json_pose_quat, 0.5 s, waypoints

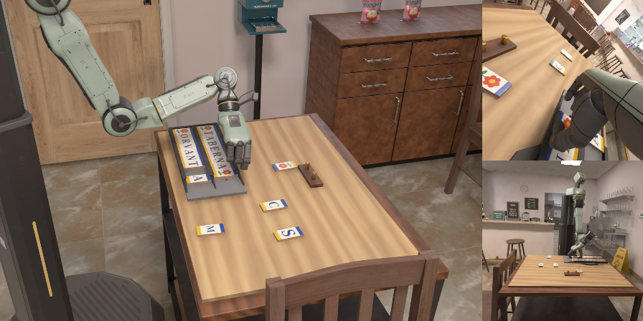R 472 -297 61, -5 0 -100, -43 -90 3, 31, tips 21 22 131, 21 91 133, 8 52 89, -13 48 80. Base. Camera -478 -1356 944, 57 63 -52, 75 -67 1
{"arm": {"position": [0.472, -0.297, 0.061], "rotation": [0.008, 0.974, -0.223, -0.025], "gripper": 0.031, "thumb": [0.021, 0.022, 0.131], "index": [0.021, 0.091, 0.133], "middle": [0.008, 0.052, 0.089], "ring": [-0.013, 0.048, 0.080]}, "base": [0.000, 0.000, 0.000]}

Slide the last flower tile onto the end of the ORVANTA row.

{"arm": {"position": [0.614, -0.355, 0.047], "rotation": [0.005, 0.977, -0.207, -0.045], "gripper": 0.032, "thumb": [0.021, 0.022, 0.130], "index": [0.021, 0.092, 0.132], "ring": [-0.013, 0.048, 0.079]}}
